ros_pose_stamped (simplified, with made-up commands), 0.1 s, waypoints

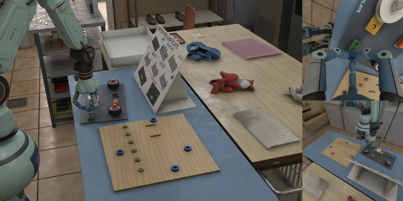R 329 225 908, 0 0 -100, 99 -13 0, 20, tips 0 -19 132, 15 8 133, -16 9 133. Base. Camera 260 -1212 1685, 20 86 -47, 97 -25 -4
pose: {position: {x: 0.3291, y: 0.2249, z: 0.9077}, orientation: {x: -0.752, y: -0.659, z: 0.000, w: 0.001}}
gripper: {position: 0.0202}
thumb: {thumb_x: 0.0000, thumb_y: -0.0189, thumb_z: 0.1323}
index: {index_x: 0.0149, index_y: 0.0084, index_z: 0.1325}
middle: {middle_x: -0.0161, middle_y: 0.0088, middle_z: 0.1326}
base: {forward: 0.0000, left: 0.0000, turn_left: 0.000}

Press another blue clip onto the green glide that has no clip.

pose: {position: {x: 0.3294, y: 0.2251, z: 0.9065}, orientation: {x: -0.752, y: -0.659, z: -0.001, w: 0.002}}
gripper: {position: 0.0058}
thumb: {thumb_x: 0.0000, thumb_y: -0.0119, thumb_z: 0.1275}
index: {index_x: 0.0049, index_y: 0.0023, index_z: 0.1255}
middle: {middle_x: -0.0051, middle_y: 0.0037, middle_z: 0.1256}
base: {forward: -0.0001, left: 0.0000, turn_left: 0.000}
